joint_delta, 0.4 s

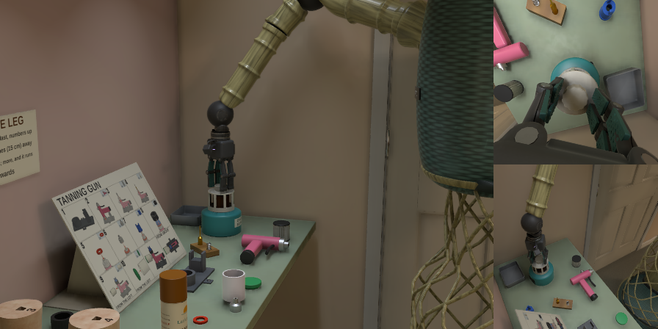R joints 117 40 11 90 -52 -34 -30, 737 -506 167, 1 0 -100, 70 -71 0, 54. Torso joints 844. Camera 471 1517 658, 9 -97 -21, -100 -9 0

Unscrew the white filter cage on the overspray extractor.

R509442433500628541822501 T501
